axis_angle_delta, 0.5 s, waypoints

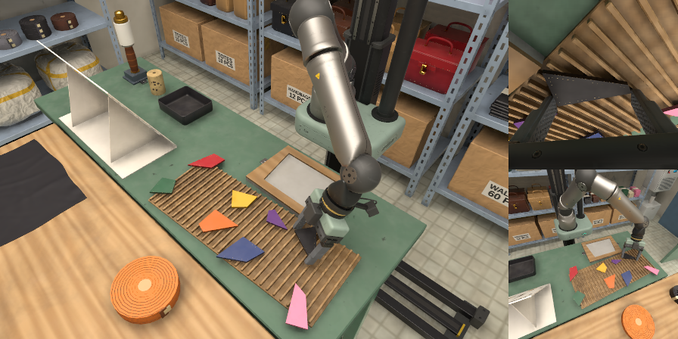R 553 293 790, 35 -24 -91, 57 82 0, 86. Base. Camera 959 547 1481, -50 -51 -70, -70 71 -2

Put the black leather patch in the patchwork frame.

position: -0.9 -1.1 2.2; rotation: 0.01 -0.02 -1.00 2.9; gripper: 8.2
base: 0.0 0.0 0.0
